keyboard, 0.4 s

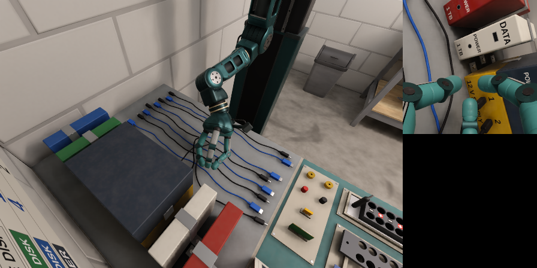R 36 471 285, -26 48 -84, -88 -48 0, 22, tips 0 -19 153, 17 10 153, -17 10 153. Base. Camera 542, 2 77 64, 100 -3 0

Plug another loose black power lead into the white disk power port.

> d49 f3 s10 i5 q22
